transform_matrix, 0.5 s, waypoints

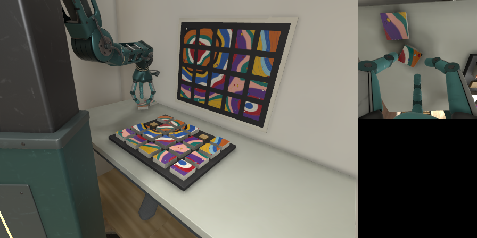R 490 -146 893, -1 0 -100, -98 -22 1, 57, tips 0 -56 153, 24 14 153, -24 14 152. Base. Camera -405 -261 1194, 91 -7 -41, -5 -100 6
matrix: 0.220 -0.975 -0.006 0.490 -0.976 -0.220 -0.001 -0.146 -0.001 0.006 -1.000 0.893; gripper: 0.057; thumb: 0.000 -0.056 0.153; index: 0.024 0.014 0.153; middle: -0.024 0.014 0.152
base: 0.000 0.000 0.000

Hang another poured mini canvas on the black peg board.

matrix: 0.219 -0.976 0.003 0.490 -0.976 -0.219 -0.001 -0.146 0.002 -0.003 -1.000 0.890; gripper: 0.061; thumb: 0.000 -0.062 0.153; index: 0.026 0.015 0.153; middle: -0.025 0.015 0.153
